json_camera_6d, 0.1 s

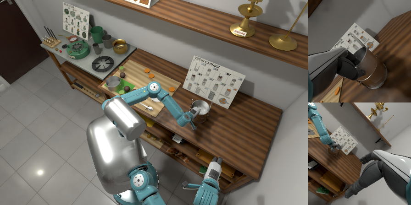R 258 312 836, 20 36 91, 52 -83 21, 96, tips 15 -12 123, 21 106 124, 4 106 125. L 309 91 1351, 24 28 93, -59 80 -9, 1, tips 15 -39 124, 20 -54 125, 3 -54 125. Base. Camera 1296, -5 -56 -83
{"right": {"position": [0.258, 0.312, 0.836], "rotation": [-0.829, -0.438, 0.348, 0.524, -0.825, 0.210], "gripper": 0.096, "thumb": [0.015, -0.012, 0.123], "index": [0.021, 0.106, 0.124], "middle": [0.004, 0.106, 0.125]}, "left": {"position": [0.309, 0.091, 1.351], "rotation": [0.771, 0.525, -0.360, -0.589, 0.804, -0.088], "gripper": 0.001, "thumb": [0.015, -0.039, 0.124], "index": [0.020, -0.054, 0.125], "middle": [0.003, -0.054, 0.125]}, "base": [0.000, 0.000, 0.000]}

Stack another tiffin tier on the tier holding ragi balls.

{"right": {"position": [0.258, 0.312, 0.835], "rotation": [-0.829, -0.438, 0.348, 0.524, -0.825, 0.210], "gripper": 0.096, "thumb": [0.015, -0.012, 0.123], "index": [0.021, 0.106, 0.124], "middle": [0.004, 0.106, 0.125]}, "left": {"position": [0.309, 0.091, 1.351], "rotation": [0.772, 0.525, -0.359, -0.588, 0.804, -0.088], "gripper": 0.003, "thumb": [0.015, -0.037, 0.123], "index": [0.020, -0.056, 0.125], "middle": [0.003, -0.056, 0.125]}, "base": [0.000, 0.000, 0.000]}
